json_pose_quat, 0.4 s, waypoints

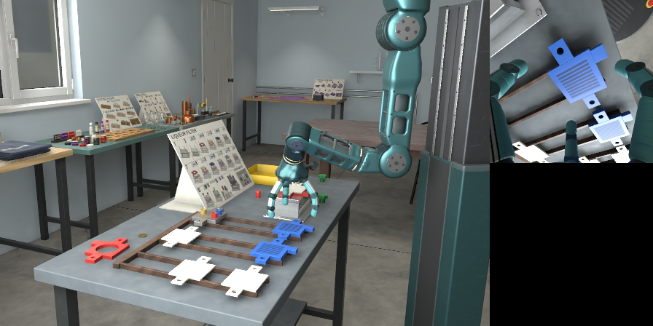R 332 -100 879, 0 -1 -100, -2 100 -1, 127, tips 0 -72 152, 62 36 153, -62 36 152. Base. Camera 615 1201 1316, -11 -97 -22, -99 11 1
{"arm": {"position": [0.332, -0.100, 0.879], "rotation": [0.001, -0.008, 1.000, -0.003], "gripper": 0.127, "thumb": [0.000, -0.072, 0.152], "index": [0.062, 0.036, 0.153], "middle": [-0.062, 0.036, 0.152]}, "base": [0.000, 0.000, 0.000]}

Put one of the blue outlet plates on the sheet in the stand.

{"arm": {"position": [0.329, -0.084, 0.871], "rotation": [0.000, -0.012, 1.000, 0.001], "middle": [-0.062, 0.036, 0.153]}}
